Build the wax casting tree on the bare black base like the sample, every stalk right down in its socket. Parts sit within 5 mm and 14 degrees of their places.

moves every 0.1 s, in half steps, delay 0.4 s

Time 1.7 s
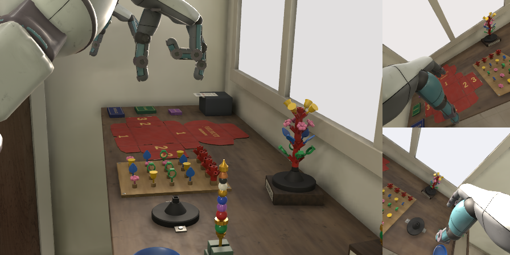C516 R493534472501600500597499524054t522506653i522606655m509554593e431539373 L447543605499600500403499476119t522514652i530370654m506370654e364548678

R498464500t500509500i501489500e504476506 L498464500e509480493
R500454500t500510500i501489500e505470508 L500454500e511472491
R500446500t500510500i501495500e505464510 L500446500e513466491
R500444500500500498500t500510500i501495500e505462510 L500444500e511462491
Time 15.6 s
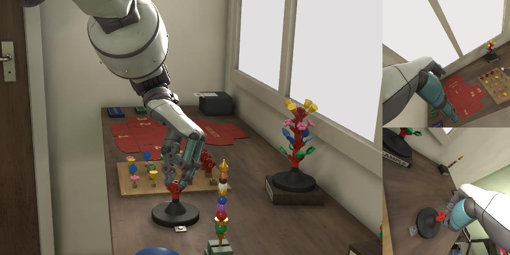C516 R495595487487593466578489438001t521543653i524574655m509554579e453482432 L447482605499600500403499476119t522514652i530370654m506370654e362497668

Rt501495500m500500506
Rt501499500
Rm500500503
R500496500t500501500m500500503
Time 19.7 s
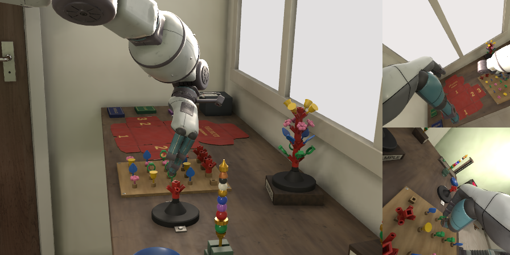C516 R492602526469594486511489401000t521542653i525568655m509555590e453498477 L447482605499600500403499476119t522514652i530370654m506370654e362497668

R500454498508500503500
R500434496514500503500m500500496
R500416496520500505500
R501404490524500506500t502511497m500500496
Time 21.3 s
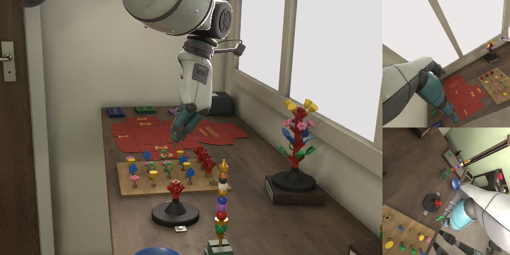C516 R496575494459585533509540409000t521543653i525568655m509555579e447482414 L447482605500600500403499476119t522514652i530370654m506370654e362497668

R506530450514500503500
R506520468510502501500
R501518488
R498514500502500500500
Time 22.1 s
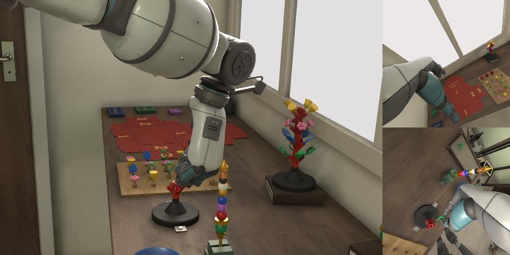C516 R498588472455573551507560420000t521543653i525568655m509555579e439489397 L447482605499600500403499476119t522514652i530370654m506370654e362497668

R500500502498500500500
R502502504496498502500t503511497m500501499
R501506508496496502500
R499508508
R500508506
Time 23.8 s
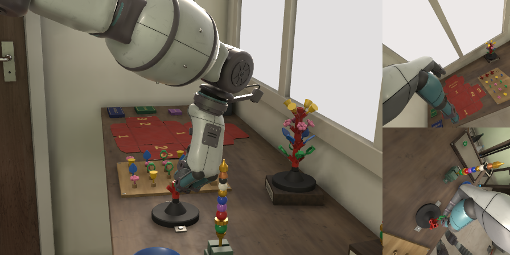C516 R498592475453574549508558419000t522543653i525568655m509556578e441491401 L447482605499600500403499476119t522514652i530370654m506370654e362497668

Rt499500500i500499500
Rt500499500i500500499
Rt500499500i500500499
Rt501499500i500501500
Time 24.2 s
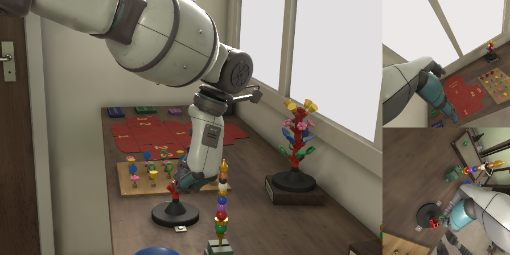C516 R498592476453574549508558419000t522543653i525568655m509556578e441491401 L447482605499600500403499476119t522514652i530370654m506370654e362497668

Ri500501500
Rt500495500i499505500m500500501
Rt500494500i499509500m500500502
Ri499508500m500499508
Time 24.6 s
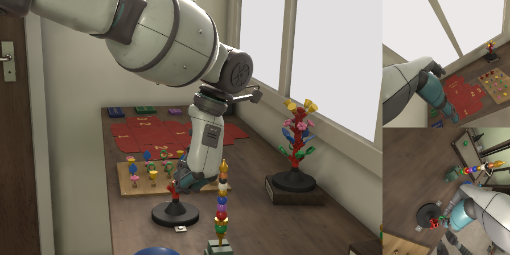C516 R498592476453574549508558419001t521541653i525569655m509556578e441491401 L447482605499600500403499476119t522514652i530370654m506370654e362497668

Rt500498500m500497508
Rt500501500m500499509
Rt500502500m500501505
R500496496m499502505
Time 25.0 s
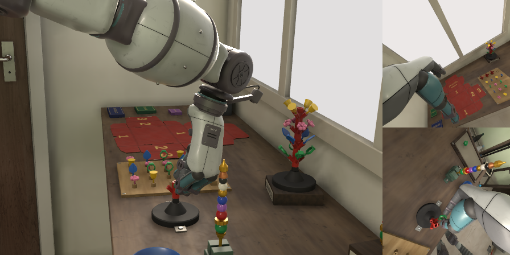C516 R498592476453574549508558419009t522536653i524576655m509556580e441491401 L447482605499600500403499476119t522514652i530370654m506370654e362497668

R503488488m500500503
R503474490498500500500m500500502
R502458500494500498500m500500502
R496446524490500497500
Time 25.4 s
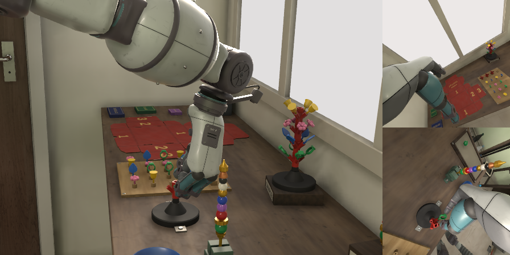C516 R498592476453574549508558419010t522536653i524579655m509554589e441491401 L447482605499600500403499476119t522514652i530370654m506370654e362497668

R492434554486500497500e520460534
R488428577482500497500e528454554
R487426589480500497500e533454569
R487428593480500497500
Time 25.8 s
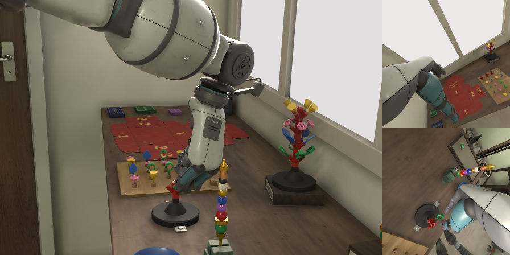C516 R498585475454576547508556418009t522537653i524579655m509555593e441487400 L447482605499600500403499476119t522514652i530370654m506370654e362497668

R485430593480500497500
R485428593480498497500
R485430595478498496500
R485438599478500496500e524456610
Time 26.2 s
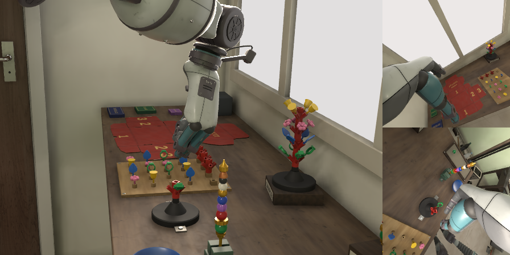C516 R496571490457582538509545411009t522537653i524579655m509555593e447478413 L447482605499600500403499476119t522514652i530370654m506370654e362497668

R484444605480500497500e517438624
R484466609480500497500e512450631
R484496609480500497500e507468643
R485540591480500497500e504494637
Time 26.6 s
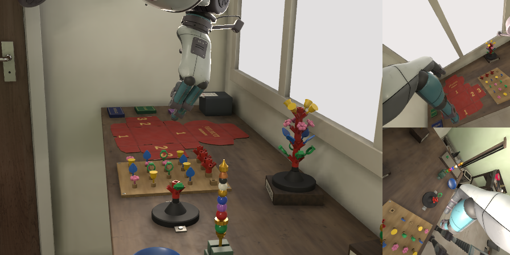C516 R493556509460588525511531406009t522537653i524579655m509555593e452469432 L447482605499600500403499476119t522514652i530370654m506370654e362497668

R493572566480500495500e499522616
R497602536480500495500e501554590
R499614516480500495500e501578568
R500614504482500495500e500586556
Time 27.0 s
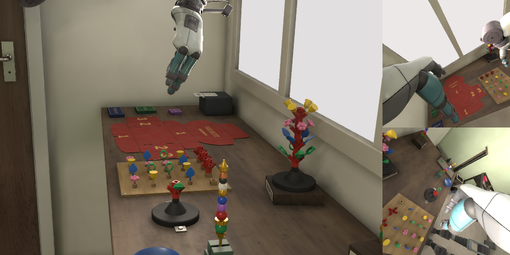C516 R489552531462592512511517402009t522537653i524579655m509555593e454462461 L447482605499600500403499476119t522514652i530370654m506370654e362497668

R500608502482500495500e494578556
R498602500482500495500
R498592502484500495500
R500574502490500495500
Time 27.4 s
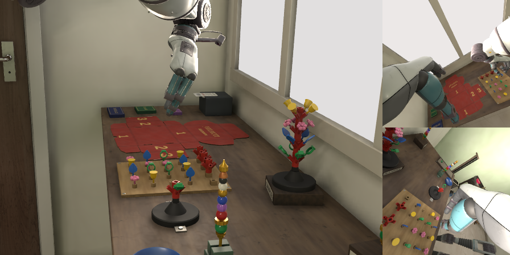C516 R489573538465594498511502401009t522537653i524579655m509555593e454477477 L447482605499600500403499476119t522514652i530370654m506370654e362497668

R500560500
R500546498498500498500
R502530496
R500520500
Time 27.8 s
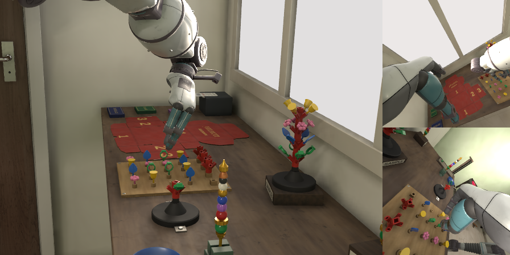C516 R489593538468594487511490401009t522537653i524579655m509555593e451491488 L447482605500600500403499476119t522514652i530370654m506370654e362497668

hold
hold
hold
hold
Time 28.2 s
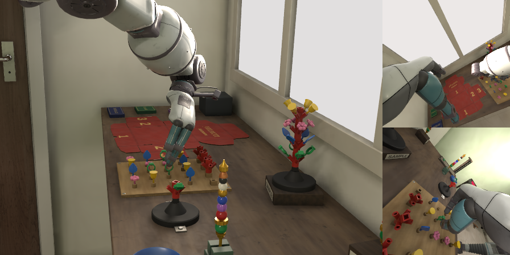C516 R489602537469594486511489401009t522537653i524579655m509555593e450496490 L447482605500600500403499476119t522514652i530370654m506370654e362497668

Rt500503500i500497500
Rt500504500i500496500
Rt500504500i500496500
Rt499504500i500495500
Rt500504500i501496500
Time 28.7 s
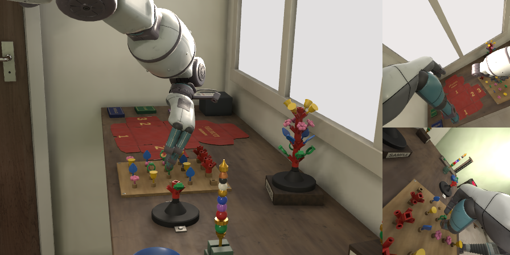C516 R489602537469594486511489401009t522537653i524579655m509555593e450496490 L447482605499600500403499476119t522514652i530370654m506370654e362497668

Rt500504500i501495500
Rt500504500i501495500
Rt500501499i500498499
Rt501505498i501495498m500500497
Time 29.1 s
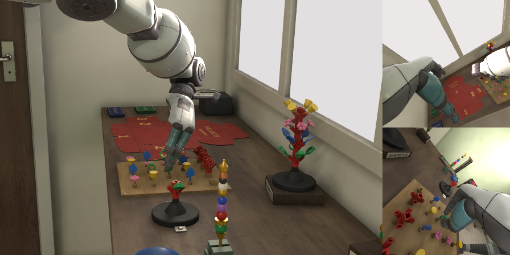C516 R489602537469594486511489401002t521542653i524573655m509555593e450496490 L447482605499600500403499476119t522514652i530370654m506370654e362497668

Rt501510496i501491496m500499496
R500494500t501511497i501490497
R500484500m500500496
R500476498502506500500m500500496
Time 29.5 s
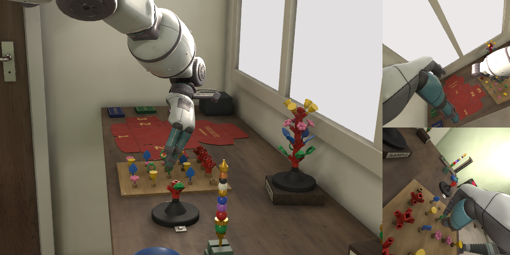C516 R489602537469594486511489401000t521543653i524571655m508555593e450496490 L447482605499600500403499476119t522514652i530370654m506370654e362497668

R500476498504518500500i502490496m500500496
R500480496506528502500m500500496
R501484492508534503500
R501486488510536501500m500500496
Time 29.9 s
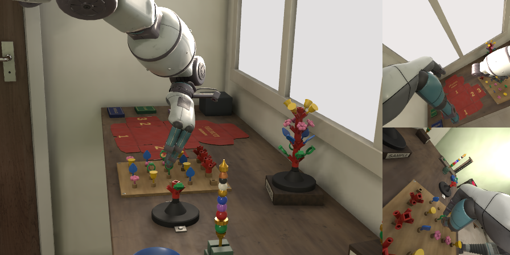C516 R489600538469594486511489401000t521545653i524570655m509554588e451494489 L447482605499600500403499476119t522514652i530370654m506370654e362497668

R501486486510538501500
R501486484510538501500i501491497m500500496
R501488482510538499500
R501490482510538499500e508492444
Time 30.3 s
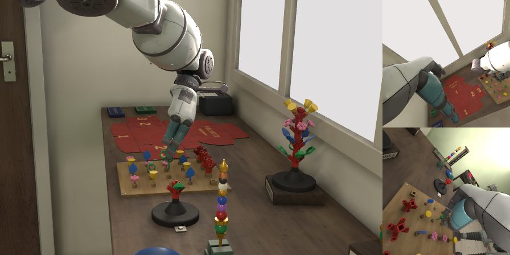C516 R489596537467594497490494401000t521545653i525570654m509554584e452494483 L447482605499600500403499476119t522514652i530370654m506370654e362497668

R499492480510538499500t502510497m500501499e506490442
R499492480508538497500
R499494480508538497500
R499496480508538497500
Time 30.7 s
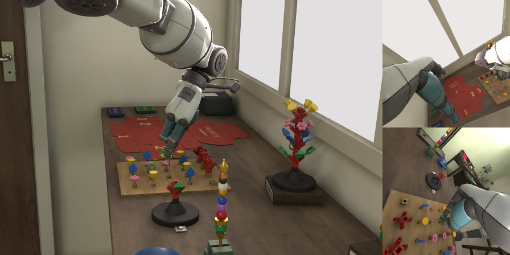C516 R489593534469594513463501407000t521545653i524570654m509554579e454493472 L447482605500600500403499476119t522514652i530370654m506370654e362497668

R498494480508538497500
R497492480508538495500
R497494480508538495500
R497496480508538495500
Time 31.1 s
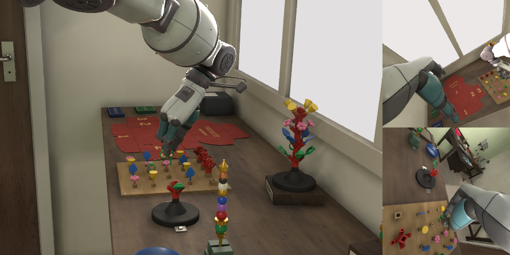C516 R490592531477594526439508421000t521545653i524570654m509555579e455492459 L447482605499600500403499476119t522514652i530370654m506370654e362497668

R497496480506538494500
R497496482506538494500
R497494482507538492500
R497496482505538492500
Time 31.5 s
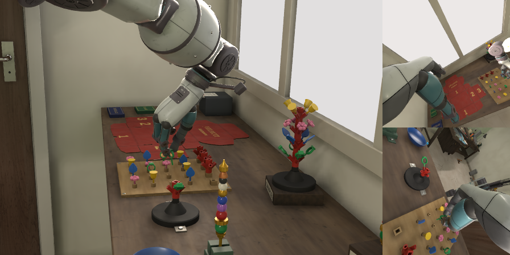C516 R490591527490593536421515441000t521545653i524570654m509555579e454490444 L447482605500600500403499476119t522514652i530370654m506370654e362497668

R497496482505538492500e486484441
R497496484505538492500
R497496484505538492500
R495498484503536492500
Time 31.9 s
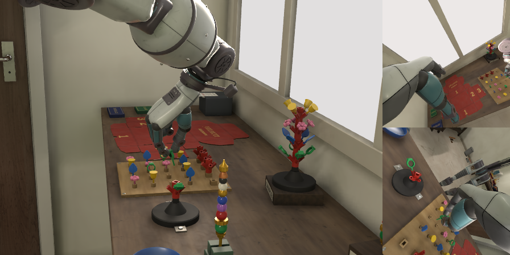C516 R490590524506591541408522466000t521545653i524570654m509555579e452489430 L447482605499600500403499476119t522514652i530370654m506370654e362497668

R497498482501536490500
R499496484501538490500
R497496486501538492500
R497498486501538492500
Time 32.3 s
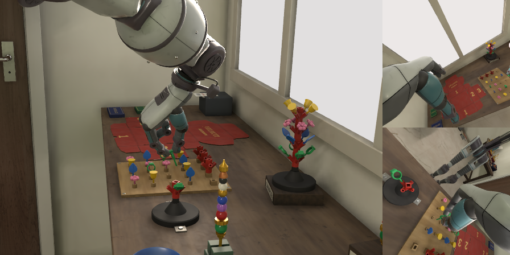C516 R490589520523589539404528493000t521545653i524570654m509555579e449486419 L447482605499600500403499476119t522514652i530370654m506370654e362497668

R497498486499538492500
R497498486499538492500
R497498486499538490500e493464487
R499496486497538490500
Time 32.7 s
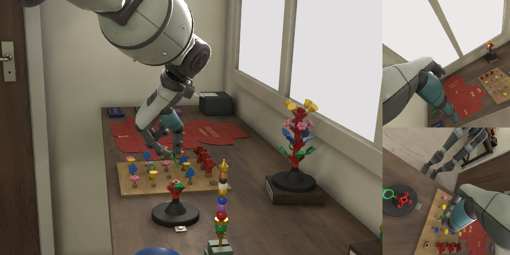C516 R490589517539587530408534519000t521545653i524570654m509555579e446482411 L447482605499600500403499476119t522514652i530370654m506370654e362497668

R499496488497536492500
R499498488496536494500e497490492
R499500486494538494500e495504488
R501500486494540494500e495514488
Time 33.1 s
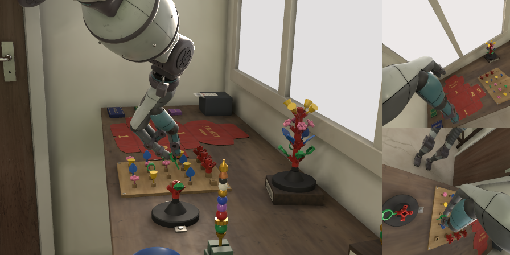C516 R490588513551584517419541543000t521545653i524570654m509555579e444475408 L447482605499600500403499476119t522514652i530370654m506370654e362497668

R503494488495538492500e498506496
R499500488492538493500e502500504
R499500490492538493500
R503494490492538493500
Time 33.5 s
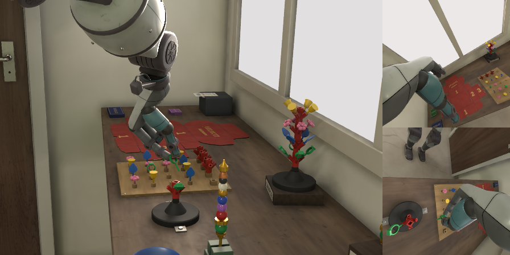C516 R490588510558582499436546561000t521545653i524570654m509555579e443474406 L447482605499600500403499476119t522514652i530370654m506370654e362497668

R501502488492538495500
R503500488492538495500e505522508
R505498488492538495500e506528506
R503502488492534495500
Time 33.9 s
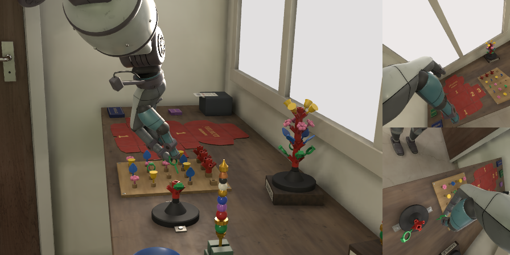C516 R491586506559578479457552574000t521545653i524570654m509555579e444474408 L447481605500600500403500476119t522514652i530370654m506370654e362496668

R503502490492528497500
R505500492494522498500
R502504494496514500500e502514504
R500508494498508500500
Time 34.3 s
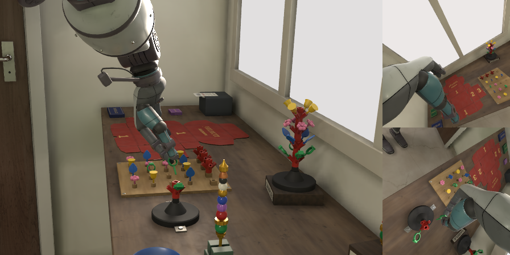C516 R491587503553575460480557580000t521545653i524570654m509555579e445478409 L447482605499600500403499476119t522514652i530370654m506370654e362497668

hold
hold
hold
hold
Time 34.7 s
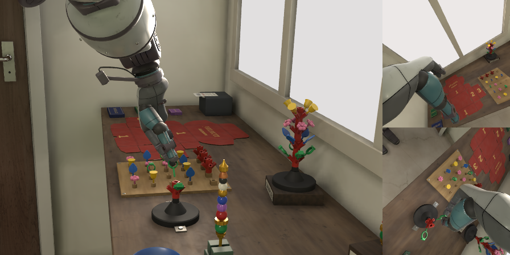C516 R492587501547573450492560580000t521545653i524570654m509555579e446480411 L447482605499600500403499476119t522514652i530370654m506370654e362497668

hold
R500502500500500502500
R502506498
R502508496
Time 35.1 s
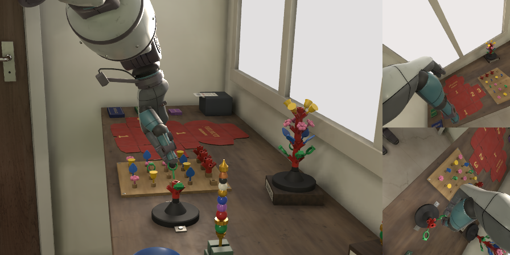C516 R492588501547573450493560580000t521545653i524570654m509555579e446480411 L447482605499600500403499476119t522514652i530370654m506370654e362497668

R502508494
R500506494
R500504496
R500504496
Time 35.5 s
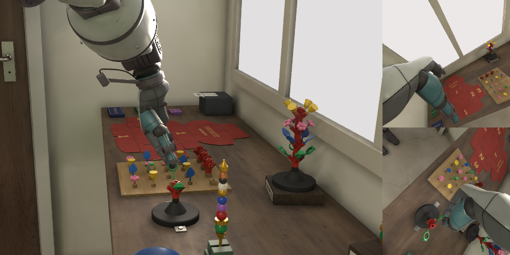C516 R492589500546573450492560580000t521545653i524570654m509555579e446481411 L447482605499600500403499476119t522514652i530370654m506370654e362497668

R502504496
R502506494
R500508494
R500508494
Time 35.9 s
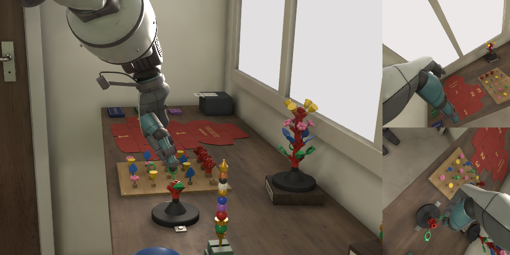C516 R492590499546573450492560580000t521545653i524570654m509555579e446481410 L447482605499600500403499476119t522514652i530370654m506370654e362497668

R500506494
hold
hold
hold
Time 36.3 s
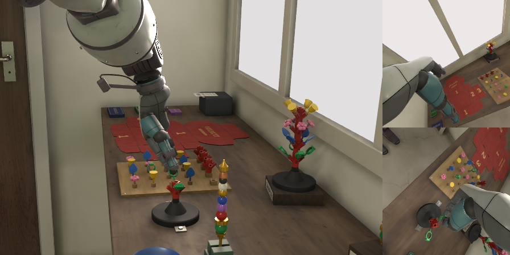C516 R492591498546573450492560580000t521545653i524570654m509555579e445482410 L447482605499600500403499476119t522514652i530370654m506370654e362497668

Rt501505499i500496499
Rt501500500i500499500
Rt500499500i500501500
hold
Rt500499500i500501500
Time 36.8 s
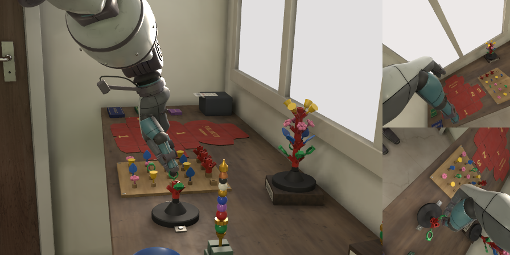C516 R493591498546573450492560580000t521545653i524570654m509555579e445482409 L447482605499600500403499476119t522514652i530370654m506370654e362497668

Rt500499500i500501500
Rt500495500i499505500m500500501
Rt500495500i499506500m500500502
Rm500499509
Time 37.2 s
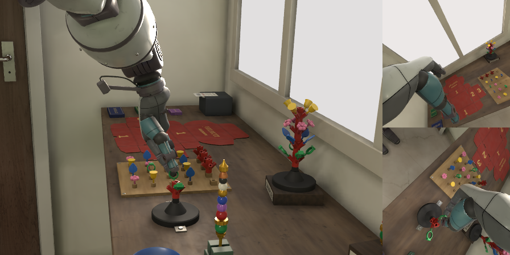C516 R493591498546573450492560580000t522543653i524572655m509555579e445482409 L447482605499600500403499476119t522514652i530370654m506370654e362497668

Rm500499506
R500496504i500501500m500497506
R497490510m500498505
R494482522504500502500
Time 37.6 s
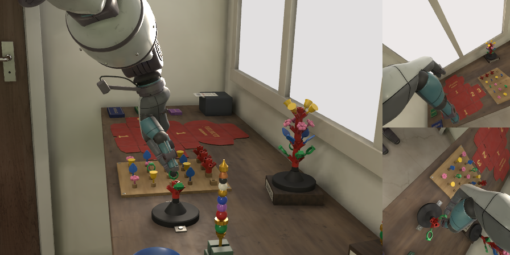C516 R493591498546573450492560580007t521539653i524577655m509555580e445482409 L447482605499600500403499476119t522514652i530370654m506370654e362497668

R489476533512500503500
R485478545522500504500m500501502
R478486553530500506500e491510481
R476494556535500509500m500501502e490518477
